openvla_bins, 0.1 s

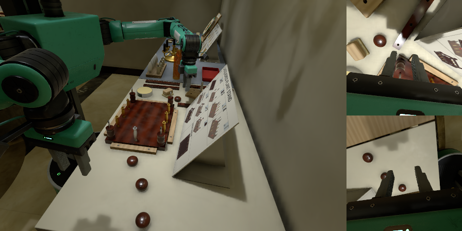R -216 112 383, -5 81 58, -98 -17 14, 43. L 64 -143 878, -6 81 58, 27 57 -77, 31. Base. Camera 514, 5 -81 -58

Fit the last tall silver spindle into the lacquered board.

128 128 128 128 128 128 99 139 120 141 128 128 128 72 128 128 128
